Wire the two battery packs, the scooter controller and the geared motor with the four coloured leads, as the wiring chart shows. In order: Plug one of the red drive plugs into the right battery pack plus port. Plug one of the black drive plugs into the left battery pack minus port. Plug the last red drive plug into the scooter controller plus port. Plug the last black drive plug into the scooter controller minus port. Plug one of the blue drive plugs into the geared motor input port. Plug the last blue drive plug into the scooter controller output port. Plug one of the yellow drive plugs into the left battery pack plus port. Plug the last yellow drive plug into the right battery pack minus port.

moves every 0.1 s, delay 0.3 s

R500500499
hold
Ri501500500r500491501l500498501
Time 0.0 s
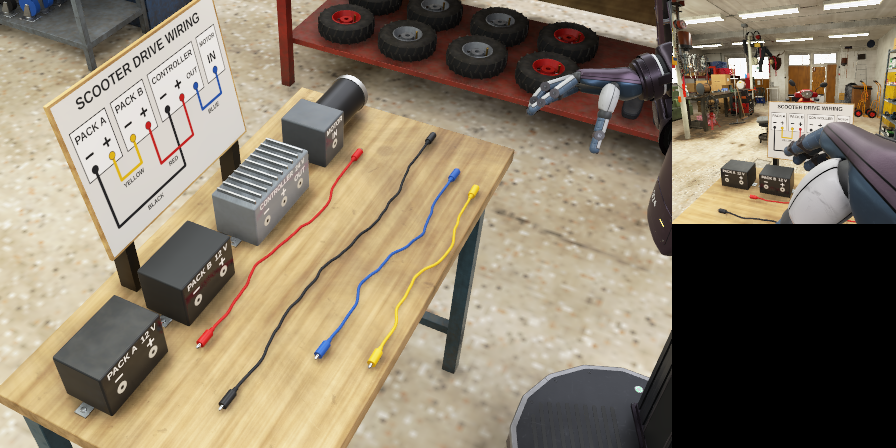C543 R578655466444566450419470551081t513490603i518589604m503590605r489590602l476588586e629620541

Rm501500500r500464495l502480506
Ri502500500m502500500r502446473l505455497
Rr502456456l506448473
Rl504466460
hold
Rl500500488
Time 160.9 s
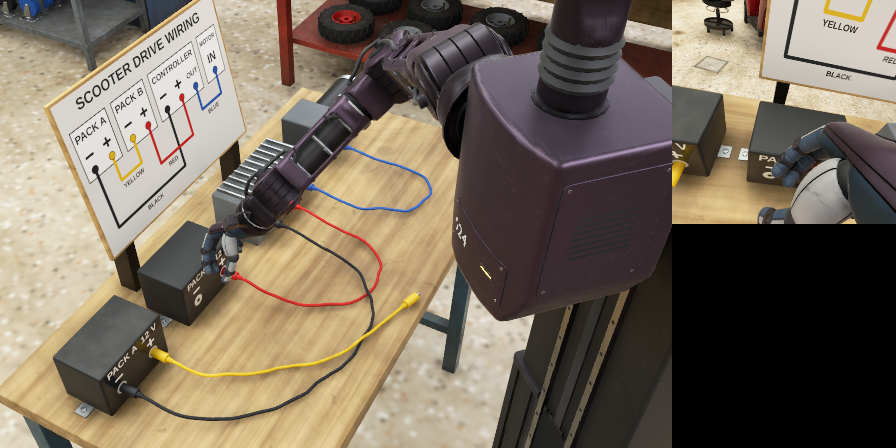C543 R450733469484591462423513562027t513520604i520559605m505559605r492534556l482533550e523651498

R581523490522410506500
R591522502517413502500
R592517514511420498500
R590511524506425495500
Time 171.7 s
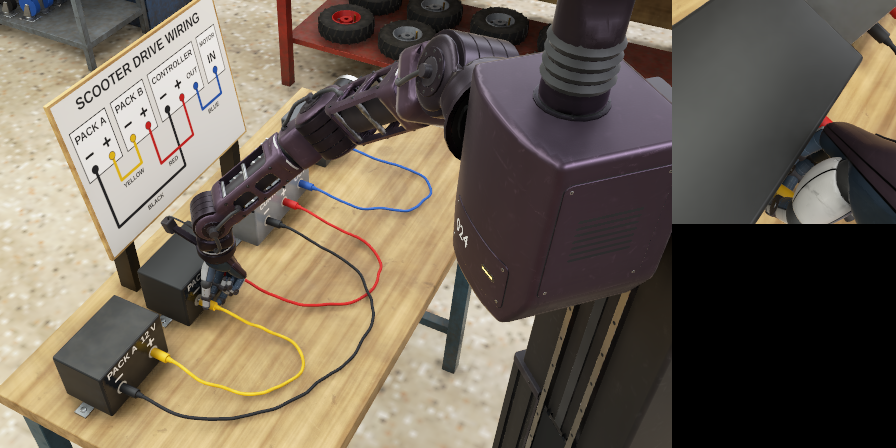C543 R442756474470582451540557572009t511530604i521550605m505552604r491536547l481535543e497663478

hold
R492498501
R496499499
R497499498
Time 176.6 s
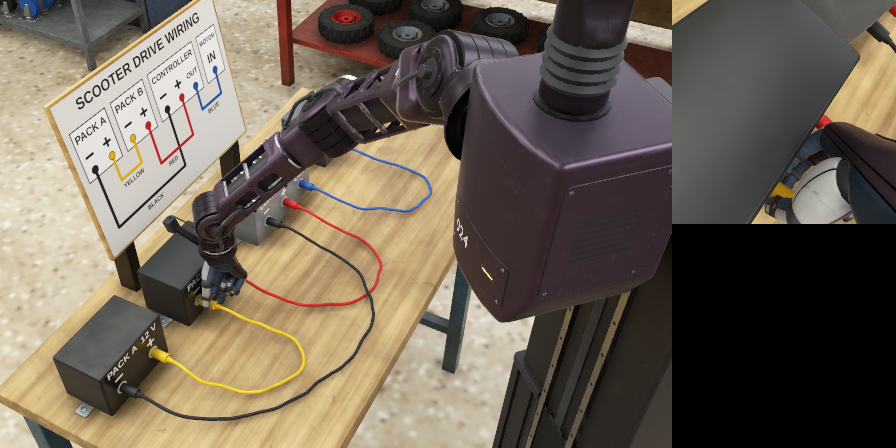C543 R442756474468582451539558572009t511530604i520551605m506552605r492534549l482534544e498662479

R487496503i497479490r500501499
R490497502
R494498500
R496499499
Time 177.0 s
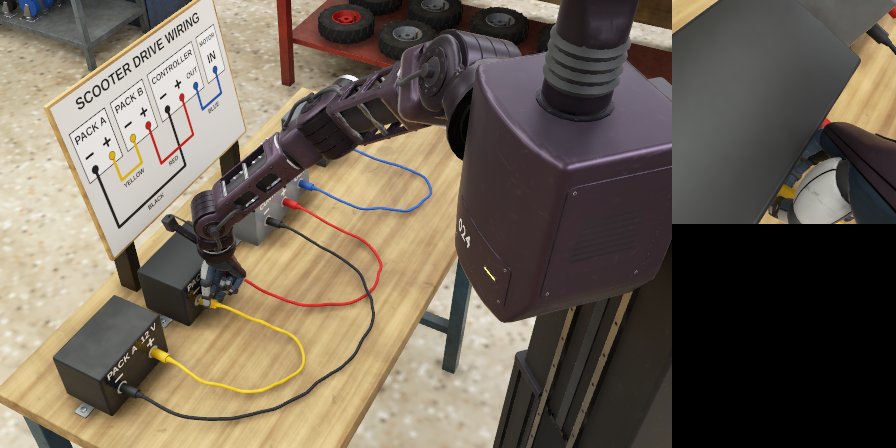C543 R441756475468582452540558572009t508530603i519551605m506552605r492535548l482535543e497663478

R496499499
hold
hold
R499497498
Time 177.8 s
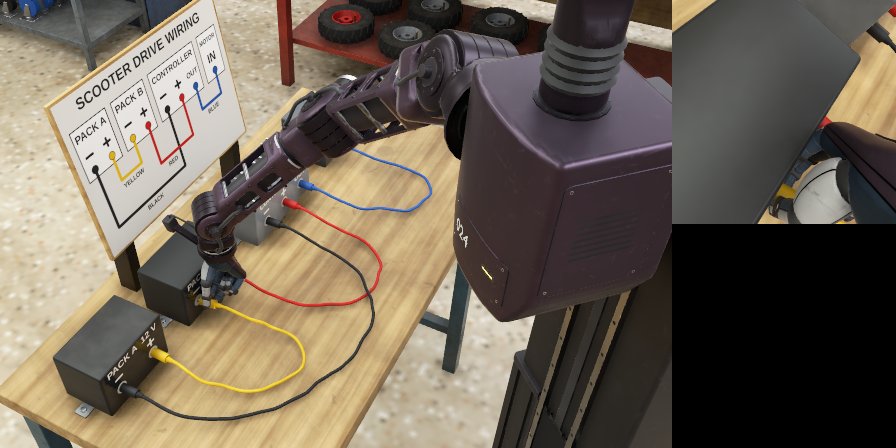C543 R441756474467582452539558572009t509530603i519551605m507552605r492536547l482535543e498663479

Rt498496500i499504500m500505500
Rt501493500i500505499m499505499r500500501l500500501
Rt503494501m499504500r500498505l500498505
Rt504496501i501501500m499500500r500499504
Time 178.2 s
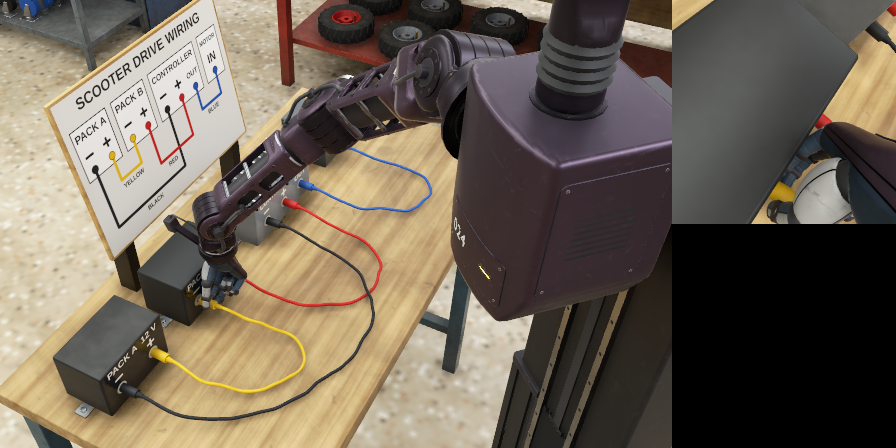C543 R442756474467581452539558572015t508528603i519554606m507555605r492536547l482535543e498662480

Rl500499502
R501500499t502500500r500500502l500500501
R502501498500499499500l501500501
Rt501500500l501499502
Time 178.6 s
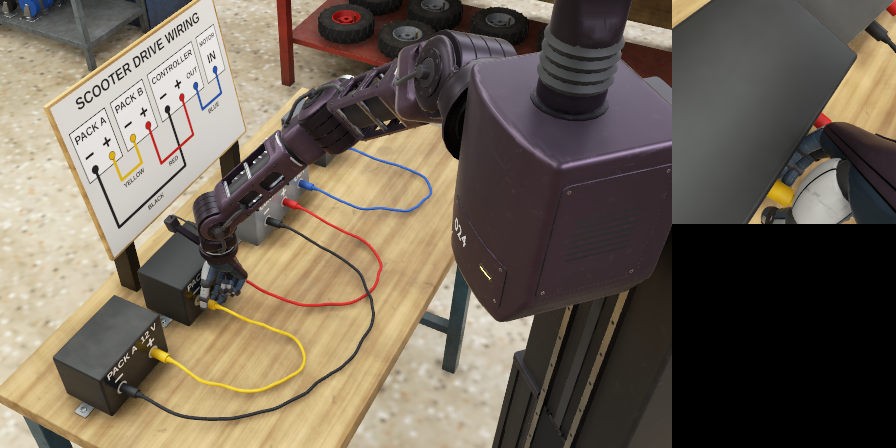C543 R442756474467581452539558572025t511522604i519558605m506559605r492534551l482533548e499662480

Rr500500502l500500501
Rl500500501
Rr500500502l500500501
hold
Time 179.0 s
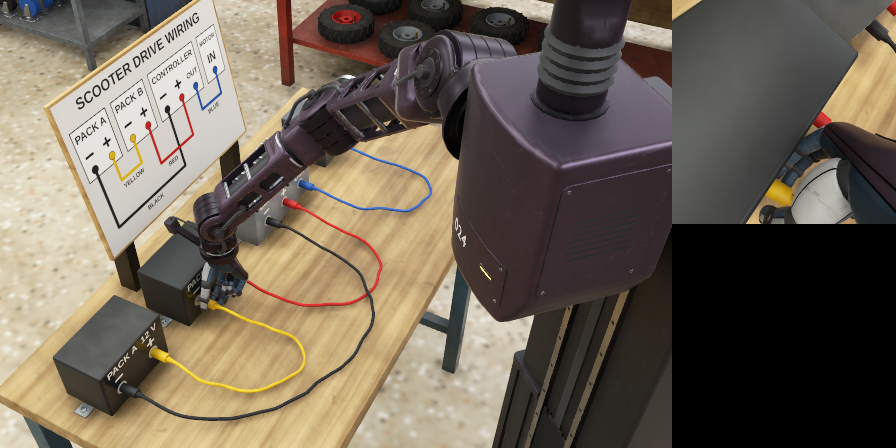C543 R442756474468582452539558572024t512522604i520557605m506558605r492534554l482533549e498662480

R501500499
R502500499
Rt500504500i500495500m500495500
R502499499
Rt500504500i500495500m500495500
Rt500504500i500497500m500496500
Rt500502499i500498499m499498499
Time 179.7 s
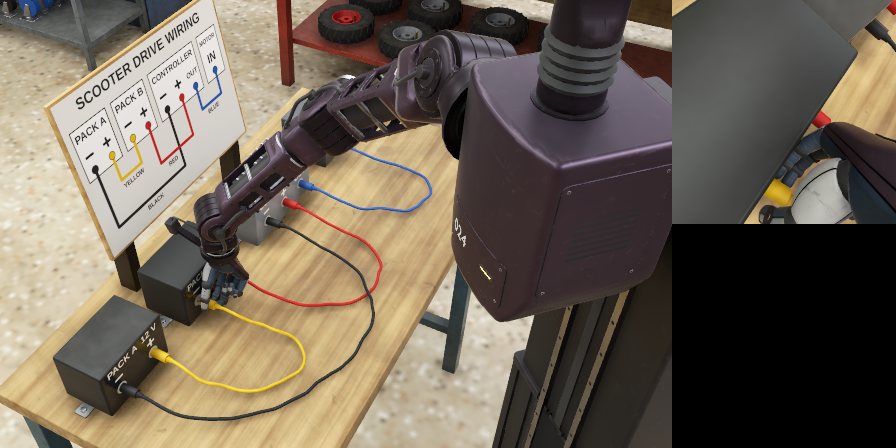C543 R443756473468582452539558572022t513522604i520556605m506557605r492534555l482532550e499662480

Rt501506498i500497499m499497498r500500498l500501498
Rt501510496i499495498m499495497l501500498
Rt501509497m500496498r500500497l501500498
R500499499t501509498i499495499m500495499l501500498
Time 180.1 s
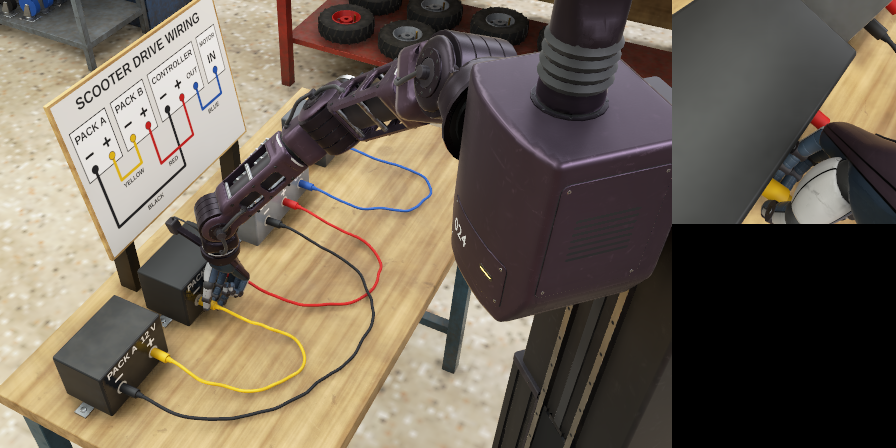C543 R443756474468582452539558572014t513526604i520552606m506553606r492534555l482532550e499662480

R499499500r500500498
Rr500500498l500500498
Rt501510497i500494498m500494498r500500498l500500498
hold
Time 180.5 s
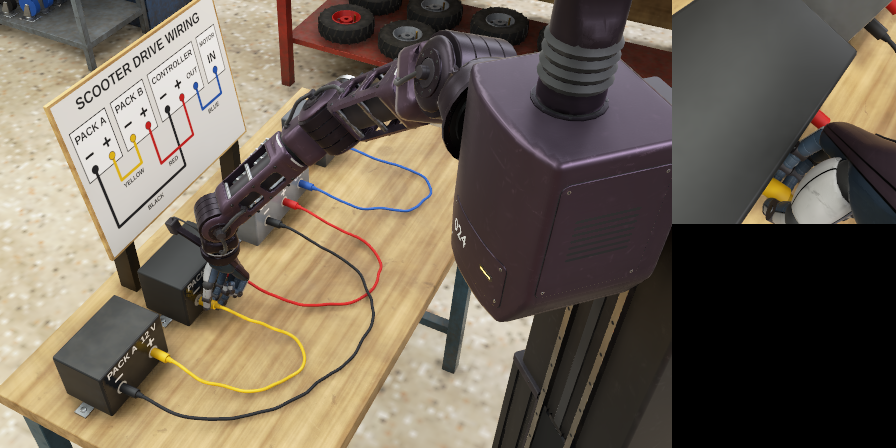C543 R443756473468582452539558572012t513528603i519551605m505552605r492534552l483533547e499662480

Rr500500498l500501498
hold
Rt502515495i498492498m499493497r499501498
Rt504527487i497486494m499486493l500501500
Rt506538477i496479490m499480489l500501500
R497498500m499480489r500501499l500501499
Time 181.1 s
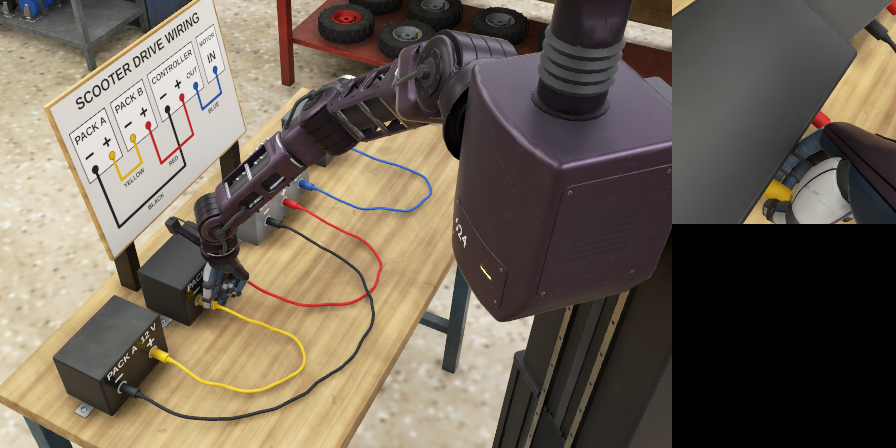C543 R443756474468582452539558572011t512527604i520551605m505551605r492534549l482534544e499662480

R494497502t507538477i497479490
R492496503500501501500t507537477r500501499
R490496503
R489496504
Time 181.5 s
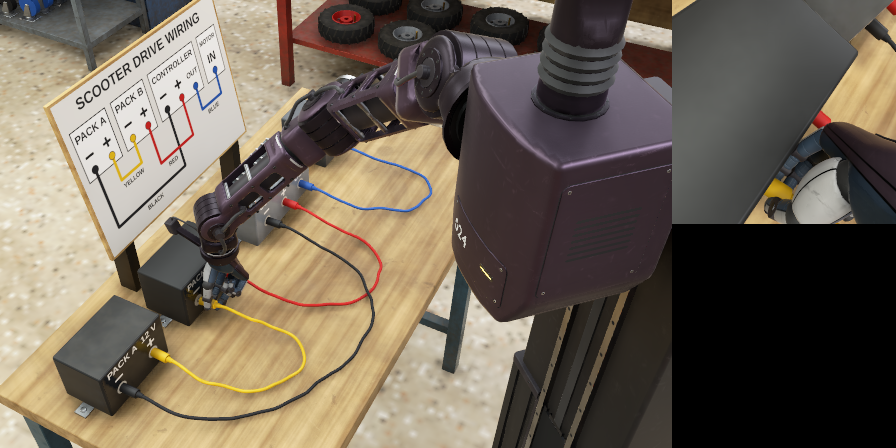C543 R443756473468582452539558572008t512530603i521550605m505550605r491535548l482535544e498662480

R488496505i497477489m499479488
R487496505i498478489
hold
R492497503
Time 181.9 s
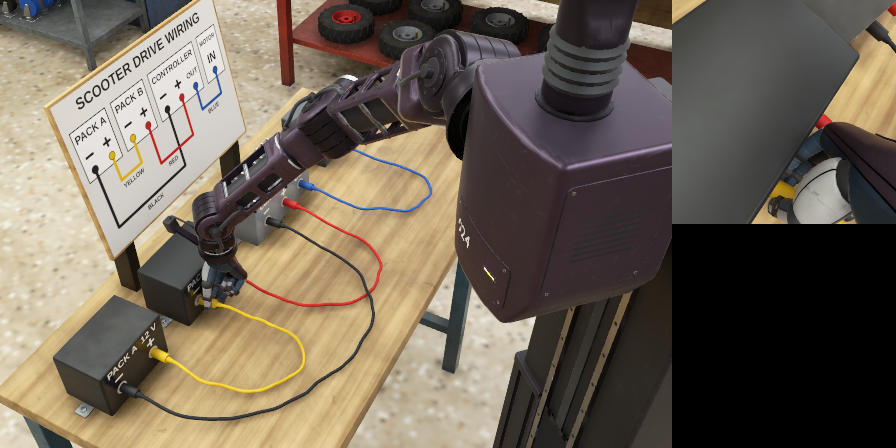C543 R442756474468582452540558571008t509531603i518551605m505551605r491536547l482535543e497663478

R496498501
R497498501
hold
hold
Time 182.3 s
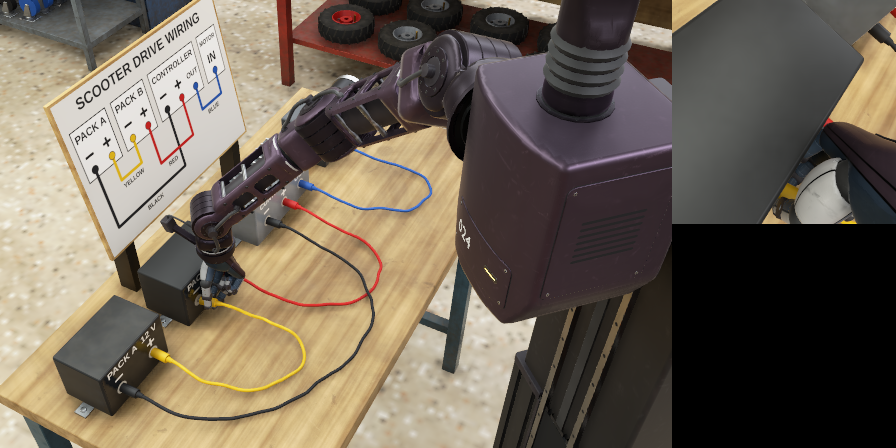C543 R441756474468582452540558571007t506532602i518551605m504551606r491536547l482535543e497663477

R500497499
R505497497
R505498497
Rt506528486i498483493m500485492
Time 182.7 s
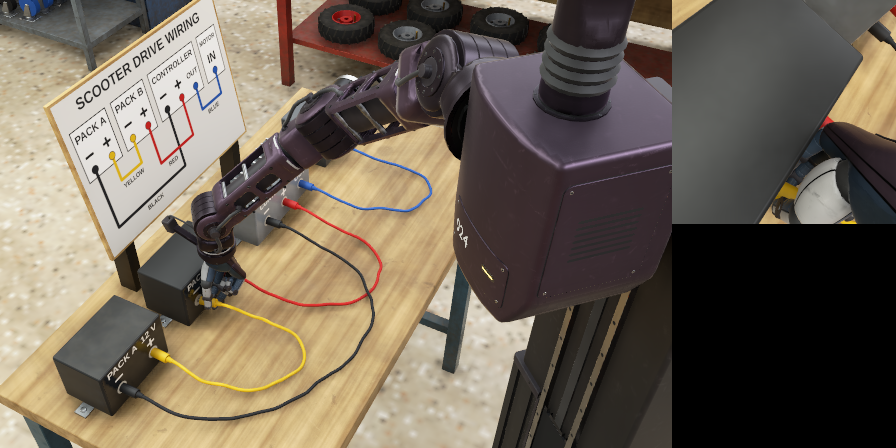C543 R441756474468582452539558571007t506532602i518551605m504551605r491536547l482535543e497663478

Rt501510496i500494498m500495498
Rt499499500i500501500m499501500
Rt499497500i501503500m499503500
Rt499496500i499504500m499505500
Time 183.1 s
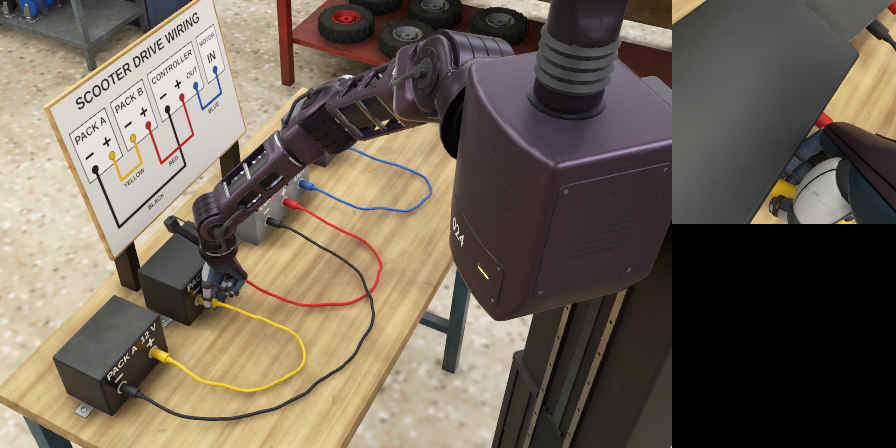C543 R442756474467581452539558571007t509532602i518551605m505550605r491536547l482535543e499662480

Rt501493501i500505500m500505499r500500501l500499503
Rt503493501m500504499r500498505
Ri501501500r500499504l500498505
Rt503498501i501499500m501500500l500500503
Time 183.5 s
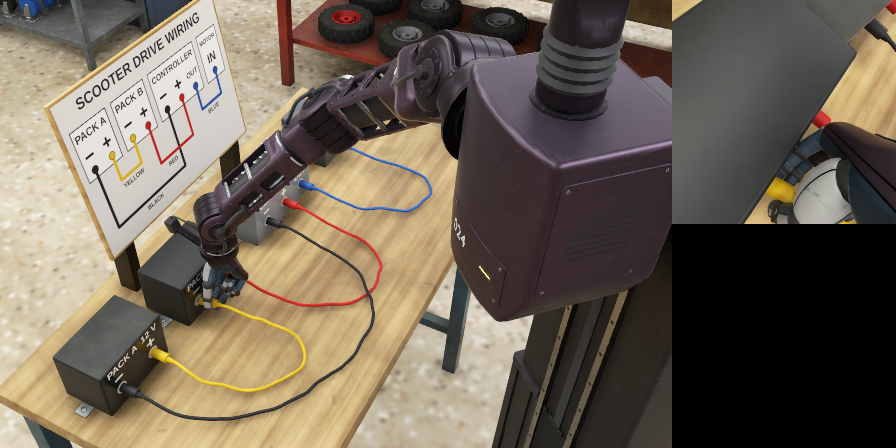C543 R442756473467581452539558572014t508528603i518555606m505554606r491536547l482535543e499662480

R502499498r500499503l500500502
R504498498l500500501
R504498498r500499503l500500501
hold
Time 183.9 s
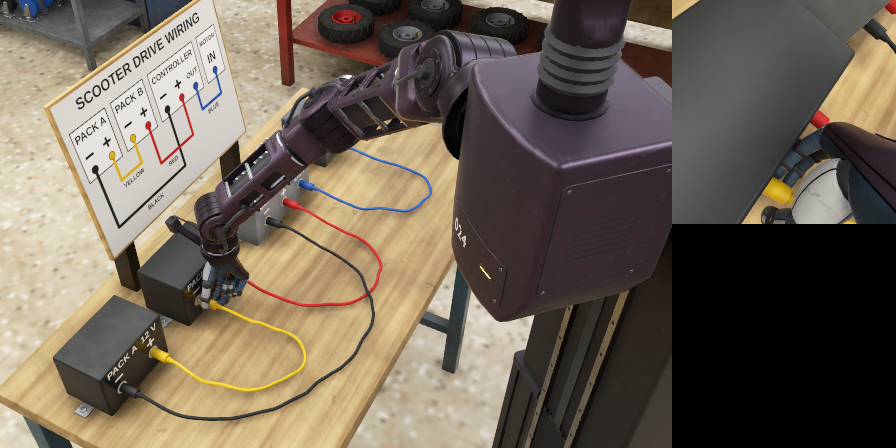C543 R443756473467581452539558572024t511522604i519558606m505558605r492535551l482533547e499662480

Rl501500501
Rr500500501
hold
R500500499500499501500
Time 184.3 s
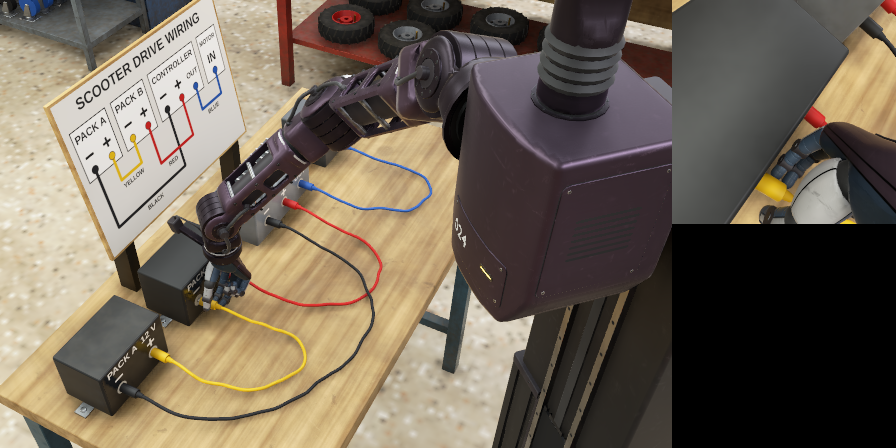C543 R444755473467581452539558572023t512522604i519557606m505557605r492533555l482533549e499661481

R501500500501497501500l500499501
R500500501501496501500
R498500502
R497501501t500505500i501494500m500495500
hold
Rm500495500
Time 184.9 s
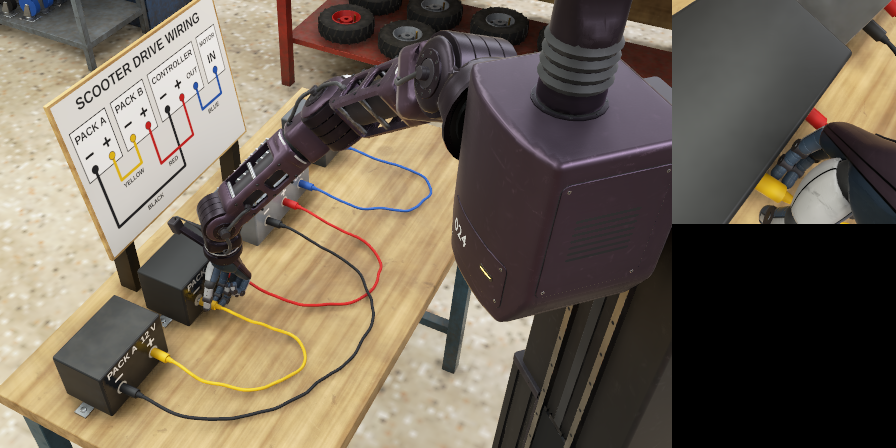C543 R444756473468581452536558573023t512522604i519557606m505557605r492533555l482533550e500661482

Rt500501499i499498499m500499499
Rt501505499i499496499m500498499r500501499l500501499
Rt501509497i499495498m500496498r500500497l501500498
R500499499500501500500t501510497i499494498
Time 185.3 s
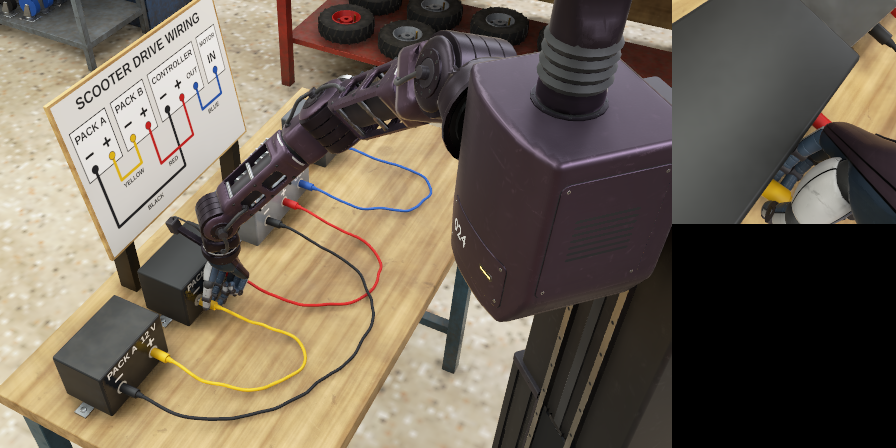C543 R443756474468581451535558573015t512526604i521552606m505553606r492533555l482532550e499662481

R500499499500502500500t501510497i499493498m499495498l501500498
R499499498500503500500r500500498l501500498
R499499498500504500500r500500498
R499499497500504500500r500500498l500500498
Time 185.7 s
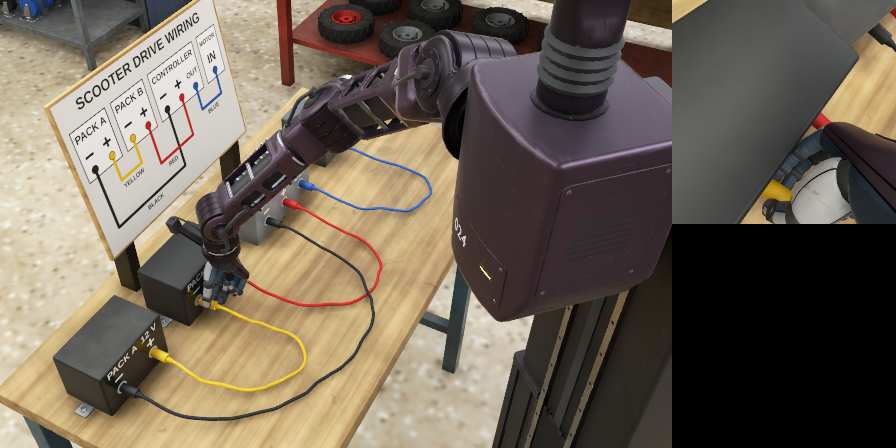C543 R443756474468581451536558573012t512528604i520551605m506553605r492533553l482533548e499662481

Rr500500498l500500498
hold
Rr500500498l500500498
hold
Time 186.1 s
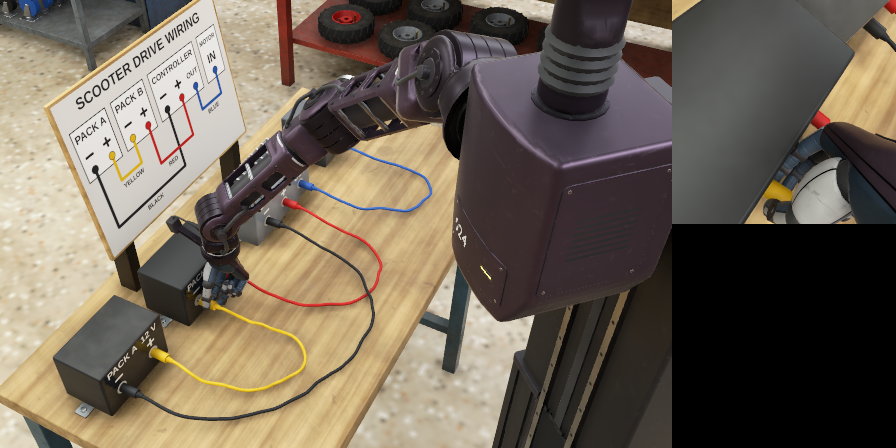C543 R442756474466581453539558571012t512528604i520551606m505552605r492533551l483533546e499662480

Rt502514496i499491497m500493498r500501499l500501499
Rt504526488i498485493m500487494
Rt506537477i496478489m499481489l500501500
R498499500500501500500t506537477m499481489r500501499
R496499500t506537477i495477489m498480489l500501499
R494498500
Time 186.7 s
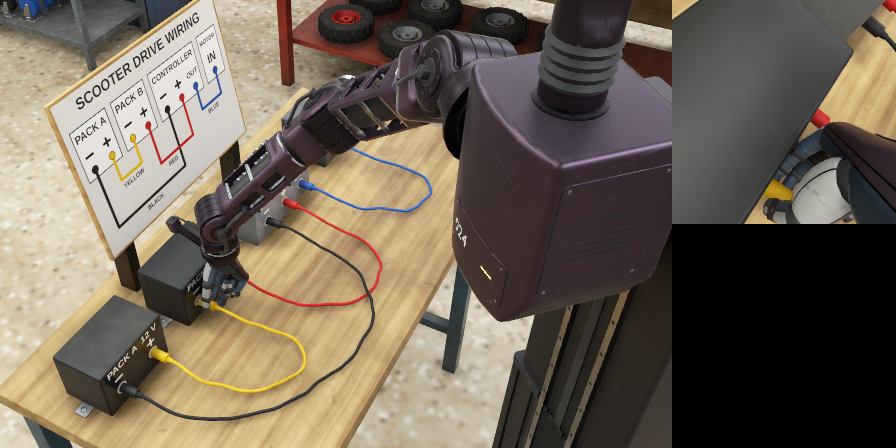C543 R442756473465581453540558571011t512528604i520551605m505552605r492534549l482534544e499662480

R493498500500501501500r499501499
hold
R494498500
hold
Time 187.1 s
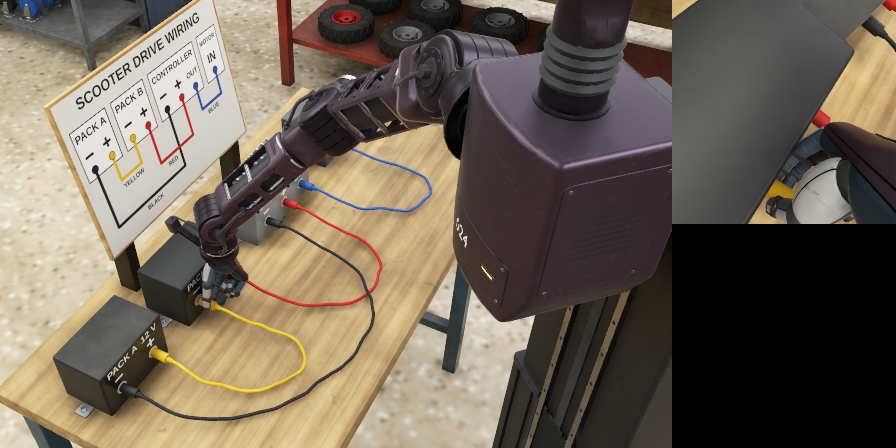C543 R442756474466581453541558571009t511530603i520551605m505552605r492535548l482535543e498662479

hold
R492497500
R491497500
R489497501
R489497502501499501500t510536477r500501499
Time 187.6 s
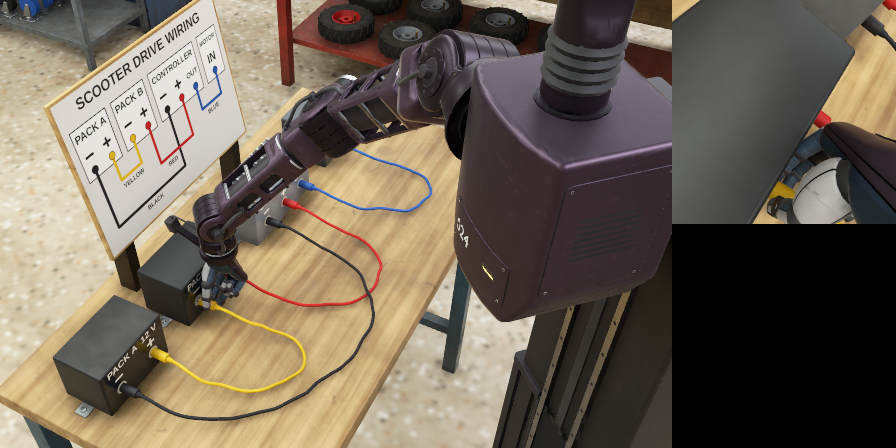C543 R442756474465581454542558570009t510530603i519551605m505552605r491535547l482535543e498663479

R488497503
R491498502500498501500
R494498502
R498498501500498501500
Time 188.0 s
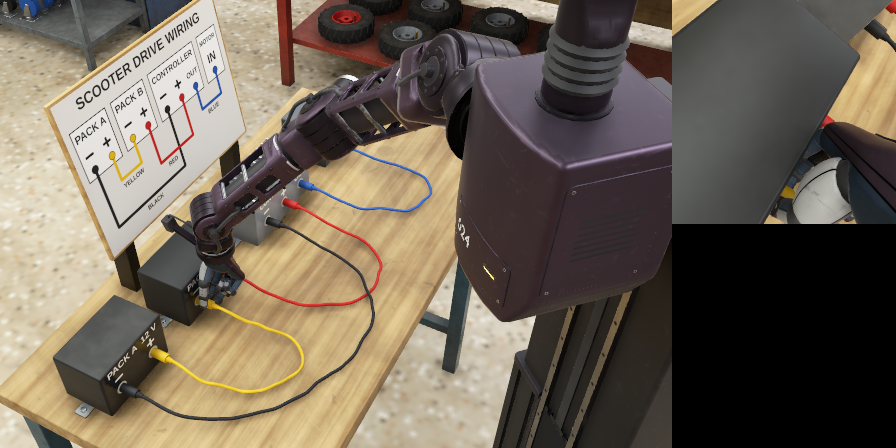C543 R440756474466582454541557571009t510530603i519551605m505552605r491536547l482535543e497663478

Rt508536477
R497499501
hold
hold
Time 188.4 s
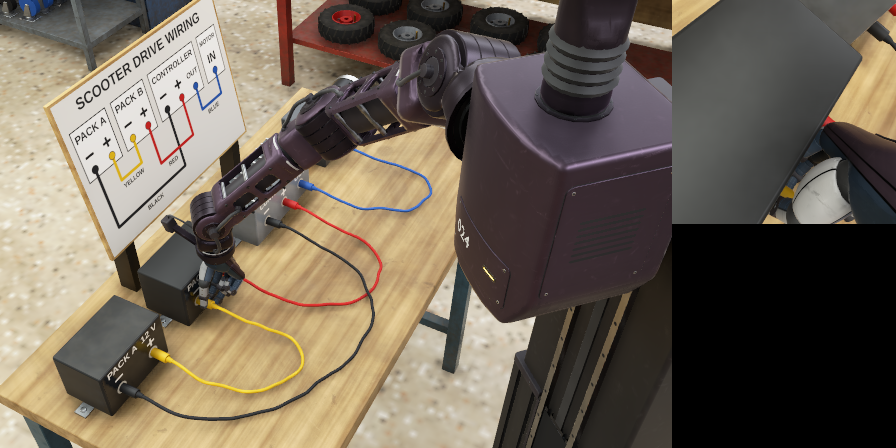C543 R441756474467582453540558571009t511530603i519551605m505552605r491536547l482535543e497663478

R501498499
R504498497
R504499497
Rt504529485i497482493m499485493
